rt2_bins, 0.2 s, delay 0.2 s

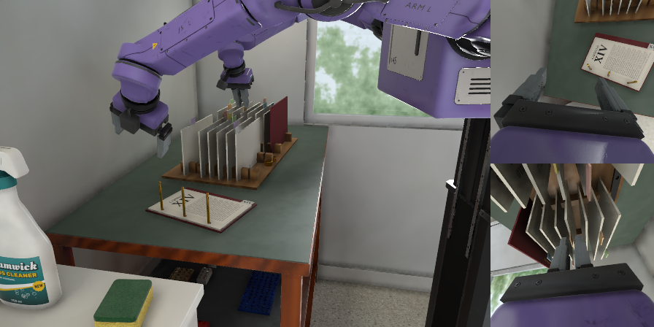R 478 -476 182, -16 -44 -88, 94 -33 -1, 15. L 688 52 208, 21 -62 -76, -87 24 -44, 94. Base. Camera 466 861 436, 0 -94 -34, -100 0 -1

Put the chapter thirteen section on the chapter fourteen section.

0 130 127 125 128 128 128 214 128 128 128 128 128 128 0 128 128 128
